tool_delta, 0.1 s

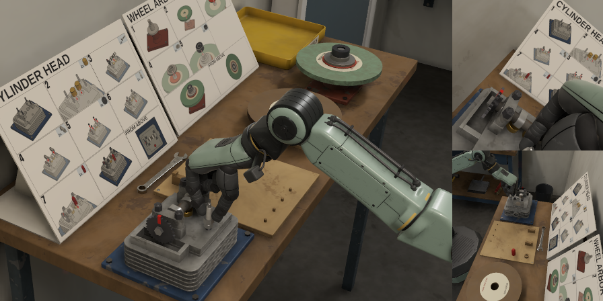R 14 803 1039, -2 100 3, -85 -4 52, 2, tips 20 42 149, 22 71 150, 8 54 76, -13 52 68. Camera 918, 3 55 84, 100 -5 0

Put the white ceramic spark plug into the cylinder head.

R496502496503501491502t500499500i499501500m500500500r500500500
